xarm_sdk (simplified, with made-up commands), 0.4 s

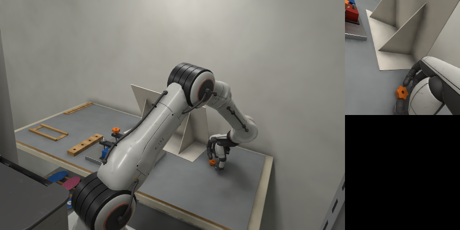R 718 -89 20, 2 3 -100, 75 66 3, 25, tips 23 34 155, 24 99 157, 9 62 105, -14 57 94, -31 55 84. Base. Camera -322 -315 683, 84 37 -39, 45 -89 11
arm.set_servo_cartesian([717.9, -89.0, 19.7, 178.1, -0.3, 131.6])
arm.set_gripper_position(156)
arm.move_thumb(23.1, 34.3, 154.5)
arm.move_index(23.9, 99.1, 156.7)
arm.move_middle(9.2, 62.1, 104.9)
arm.move_ring(-13.8, 57.0, 93.9)
arm.move_little(-30.5, 55.4, 84.3)
base.move(0.0, 0.0, 0.0)

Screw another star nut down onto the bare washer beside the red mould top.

arm.set_servo_cartesian([718.2, -88.1, 14.8, 178.1, -0.3, 131.6])
arm.set_gripper_position(157)
arm.move_thumb(22.3, 33.5, 154.4)
arm.move_middle(9.2, 62.1, 105.0)
arm.move_ring(-13.9, 57.1, 93.4)
arm.move_little(-30.3, 55.5, 84.3)
base.move(0.0, -0.1, 0.0)
